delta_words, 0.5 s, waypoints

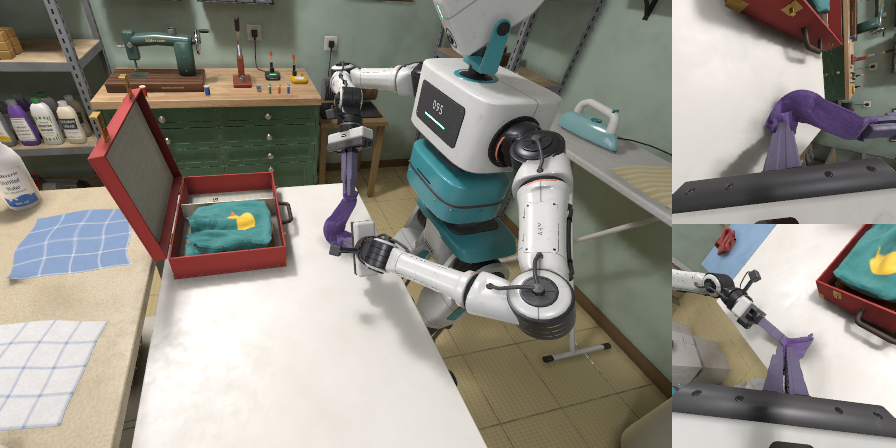R 73 535 798, 4 75 -66, -68 50 54, 4. L 81 656 732, -19 58 79, -14 -82 56, 0. Base. Camera 681, 4 63 78, 100 -7 0

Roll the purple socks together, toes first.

R right 10 near 13 tipaway 1 ccw 4 tipleft 2 close 4 L right 0 tipaway 0 open 1 B500500500
